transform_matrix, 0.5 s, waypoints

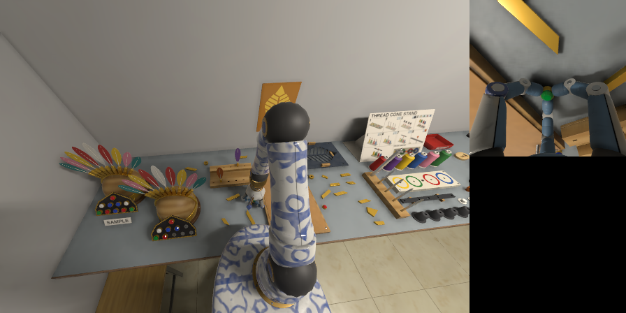R 381 4 844, 1 0 -100, 87 50 1, 16, tips 0 -17 131, 14 8 131, -13 8 131. Base. Camera 19 142 1609, 67 -7 -74, -11 -99 0
matrix: -0.501 0.865 0.009 0.381 0.866 0.501 0.000 0.004 -0.005 0.008 -1.000 0.844; gripper: 0.016; thumb: 0.000 -0.017 0.131; index: 0.014 0.008 0.131; middle: -0.013 0.008 0.131
base: 0.000 0.000 0.000

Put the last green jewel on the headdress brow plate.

matrix: -0.501 0.865 0.010 0.364 0.865 0.501 0.000 0.048 -0.005 0.008 -1.000 0.912; gripper: 0.001; thumb: 0.000 -0.013 0.128; index: 0.006 0.004 0.126; middle: -0.006 0.003 0.127
base: 0.000 0.000 -0.001
